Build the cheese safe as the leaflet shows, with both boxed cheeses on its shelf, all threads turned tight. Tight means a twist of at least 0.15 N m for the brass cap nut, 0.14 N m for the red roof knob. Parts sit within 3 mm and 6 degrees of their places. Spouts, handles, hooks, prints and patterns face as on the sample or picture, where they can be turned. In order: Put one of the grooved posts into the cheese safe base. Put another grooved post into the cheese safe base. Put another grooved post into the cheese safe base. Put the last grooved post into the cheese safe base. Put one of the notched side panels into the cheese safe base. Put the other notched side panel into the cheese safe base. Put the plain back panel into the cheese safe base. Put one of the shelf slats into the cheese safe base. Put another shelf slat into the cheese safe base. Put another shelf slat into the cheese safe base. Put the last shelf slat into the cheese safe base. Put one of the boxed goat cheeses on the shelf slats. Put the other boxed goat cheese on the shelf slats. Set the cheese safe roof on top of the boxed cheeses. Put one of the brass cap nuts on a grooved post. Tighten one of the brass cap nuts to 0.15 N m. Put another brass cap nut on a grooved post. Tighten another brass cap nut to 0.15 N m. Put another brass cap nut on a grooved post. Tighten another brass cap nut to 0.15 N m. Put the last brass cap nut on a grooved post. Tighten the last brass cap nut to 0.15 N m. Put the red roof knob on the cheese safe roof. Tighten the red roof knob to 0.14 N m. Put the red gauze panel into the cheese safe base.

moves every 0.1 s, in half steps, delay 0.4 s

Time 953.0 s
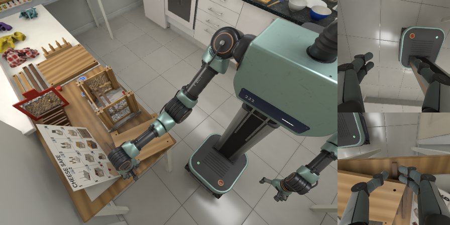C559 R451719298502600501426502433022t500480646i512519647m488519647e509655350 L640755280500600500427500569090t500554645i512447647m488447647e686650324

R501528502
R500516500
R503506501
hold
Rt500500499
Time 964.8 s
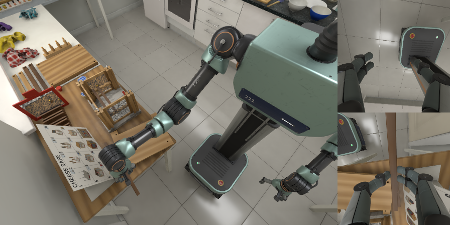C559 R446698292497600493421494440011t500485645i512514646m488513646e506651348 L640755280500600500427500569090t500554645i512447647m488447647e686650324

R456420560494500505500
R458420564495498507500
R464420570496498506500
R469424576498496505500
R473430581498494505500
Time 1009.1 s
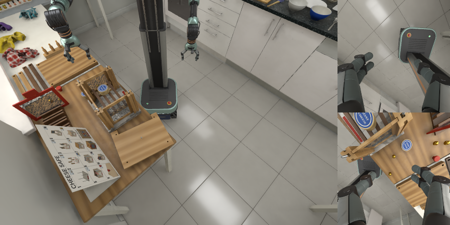C559 R369663445500600500402500481078t500452645i512547647m488547647e346615520 L538725513500600500400500499090t500554645i512447647m488447647e541620577

R491528491500508500500
R486550485500514500500
R480566479500520500500
R476578474500524500500
R475584472498526501500
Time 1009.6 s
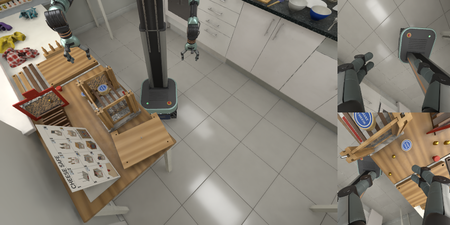C559 R368664445500600500402500482078t500452645i512547647m488547647e347616520 L538725513500600500400500499090t500554645i512447647m488447647e541620577

R475584472498524501500
R473584473498524501500
R472584471498526501500
R473584473498526501500
R476578474498524501500
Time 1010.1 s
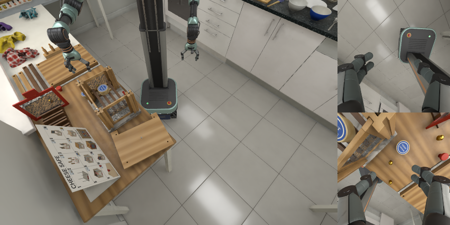C559 R363683439500600501400500501078t500452645i512547647m488547647e357625518 L538725513500600500400500499090t500554645i512447647m488447647e541620577

R478570478499520503500
R483550484499516503500
R491530491498510501500
R496514496
hold
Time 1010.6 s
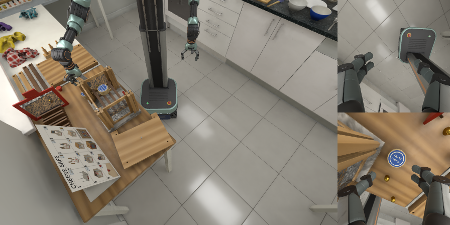C559 R355706431501600500403501524078t500452645i512547647m488547647e367631508 L538725513500600500400500499090t500554645i512447647m488447647e541620577

hold
hold
hold
hold
R499512503500502500500t500505500i500495500m500495500
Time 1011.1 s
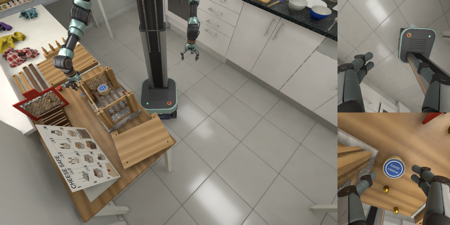C559 R352715428500600500405500532078t500452645i512547647m488547647e371631502 L538725513500600500400500499090t500554645i512447647m488447647e541620577

R497528504
R501536502t500503500i500498500m500498500
R501538502t500511499i500492500m500492500
R501530502t500503500i500497500m500497500
R501520502t500510499i500491499m500491499
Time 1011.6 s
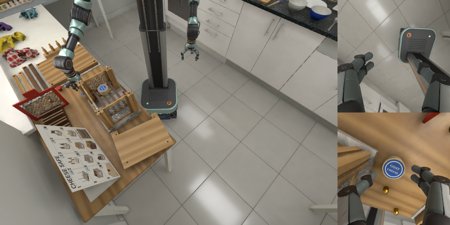C559 R352717429500600500405500533074t500454646i512545647m488545647e371631501 L538725513500600500400500499090t500554645i512447647m488447647e541620577

Rt500496500i500502500m500502500
hold
Rt500493500i500505500m500505500
Rt500497500i500502500m500502500
Rt500505500i500495500m500495500
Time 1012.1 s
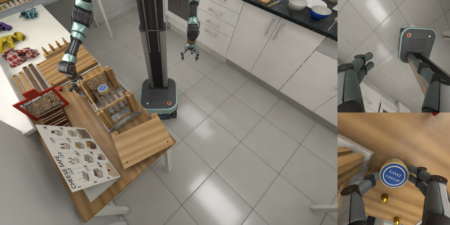C559 R352725429500600500405500533058t500463645i512538646m488538646e374631497 L538725513500600500400500499090t500554645i512447647m488447647e541620577

R501500502t500505500i500495500m500495500
R501502502t500505500i500495500m500495500
Rt500505500i500495500m500495500
Rt500505500i500495500m500495500
Rt500501500i500499500m500499500
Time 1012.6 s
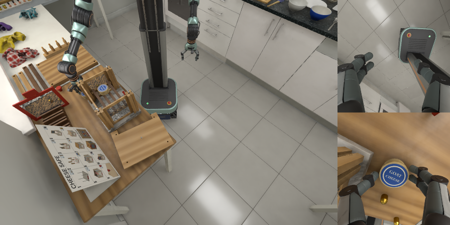C559 R352725429500600500405500533063t500459645i512539647m488539646e374631497 L538725513500600500400500499090t500554645i512447647m488447647e541620577

Rt500505500i500497500m500497500
Rt500509499i500494499m500494499
hold
Rt500510499i500492499m500492499
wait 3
R500480500
R500456500
R498428501
R499406503502502499500
R501392502
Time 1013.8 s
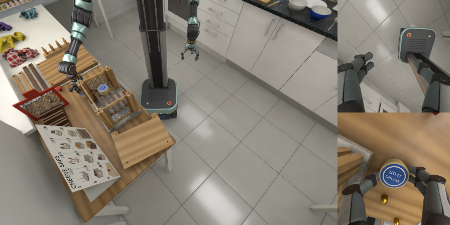C559 R352725429500600500405500533056t500463646i512536647m488536646e374631496 L538725513500600500400500499090t500554645i512447647m488447647e541620577

R501388502
R501386502500500500500
R501386502
R502390499
R502388495500502500500
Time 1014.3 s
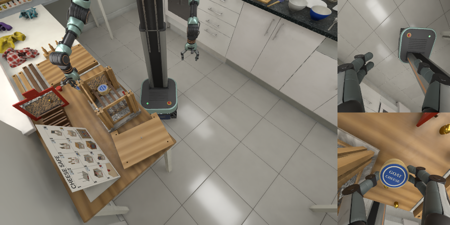C559 R352705429500600500406500533056t500463646i512536647m488536646e367630505 L538725513500600500400500499090t500554645i512447647m488447647e541620577

R505392484
R508398467
R515420441
R523448417
R528478401500502500500
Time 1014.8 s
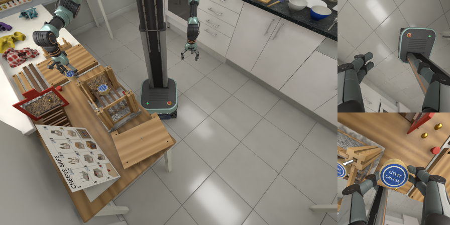C559 R352675428500600500406500534056t500463646i512536647m488536646e354621508 L538725513500600500400500499090t500554645i512447647m488447647e541620577

R530502395
R535520401
R545526408
R563530421
R581530439
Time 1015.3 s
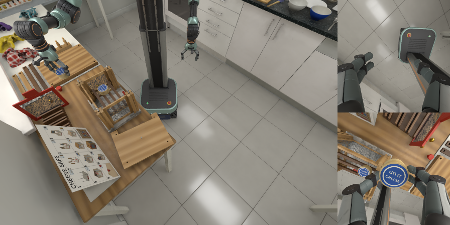C559 R356657410500600500406500535056t500463646i512536647m488536646e364620486 L538725513500600500400500499090t500554645i512447647m488447647e541620577

R596528467
R606524492498502501500
R606522514
R606520527
R602528534
